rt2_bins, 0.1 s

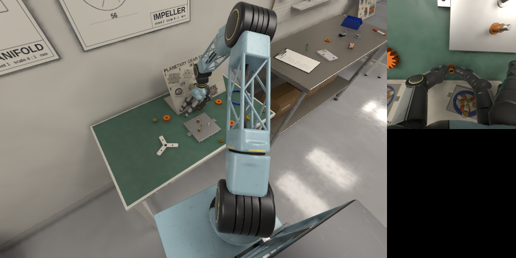R 737 -230 25, -1 4 -100, -15 99 4, 11, tips 0 -18 176, 30 124 157, 0 16 178, -30 124 157. Camera 7 170 868, 55 -27 -79, -44 -90 0

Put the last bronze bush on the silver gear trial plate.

0 128 128 128 128 128 128 255 128 128 128 128 127 129 128 128 127 128 127 129
